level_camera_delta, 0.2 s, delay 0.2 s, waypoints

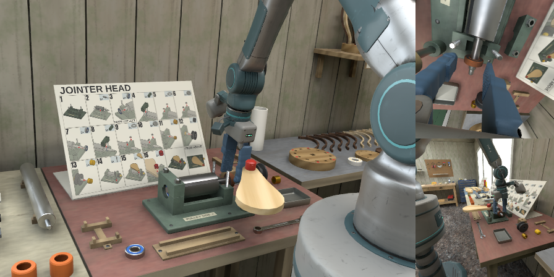R 85 398 1028, -7 99 12, -49 -14 86, 54. Base. Camera 1283, 2 30 95, 100 -8 0

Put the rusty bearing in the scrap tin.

R502517497500500500472 B500500500
